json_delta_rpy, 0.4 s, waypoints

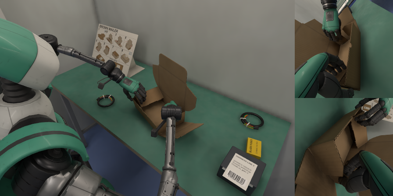R 576 -109 50, 59 -9 -80, 7 100 -6, 0, tips 15 40 123, 22 52 126, 5 52 123, -12 52 120, -28 50 110. L 493 110 65, 25 -4 -97, -41 90 -14, 52, tips 15 -14 124, 21 -81 126, 4 -81 125, -13 -78 122, -28 -78 110. Base. Camera 150 -533 668, 42 65 -63, 82 -57 -5

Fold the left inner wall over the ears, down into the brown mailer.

{"right": {"position": {"x": -0.3, "y": -0.4, "z": -8.8}, "rotation": {"roll": -0.4, "pitch": 0.9, "yaw": 0.0}, "thumb": {"thumb_x": 9.2, "thumb_y": 30.3, "thumb_z": -15.1}, "index": {"index_x": -3.4, "index_y": -22.6, "index_z": -11.8}, "middle": {"middle_x": 0.3, "middle_y": -5.2, "middle_z": -2.6}, "ring": {"ring_x": 0.2, "ring_y": -0.8, "ring_z": -0.2}, "little": {"little_x": 0.1, "little_y": 0.0, "little_z": 0.0}}, "left": {"position": {"x": 14.6, "y": 2.0, "z": -6.7}, "rotation": {"roll": -1.6, "pitch": 5.4, "yaw": -15.4}, "grip": 0.52, "thumb": {"thumb_x": 0.1, "thumb_y": -0.3, "thumb_z": -0.1}, "index": {"index_x": 0.0, "index_y": 0.3, "index_z": 0.1}, "middle": {"middle_x": 0.5, "middle_y": 2.8, "middle_z": -0.1}, "ring": {"ring_x": -0.1, "ring_y": 3.2, "ring_z": 0.1}, "little": {"little_x": 0.0, "little_y": -0.2, "little_z": 0.0}}}
